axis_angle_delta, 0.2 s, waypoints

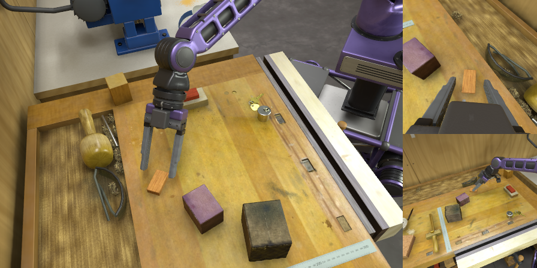R 342 747 43, -10 62 -78, 99 15 0, 56. Camera 44 1041 649, 33 -54 -78, -88 -47 -5

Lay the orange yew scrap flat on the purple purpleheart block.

position: -0.1 0.7 -1.9; rotation: -0.05 0.04 1.00 0.3
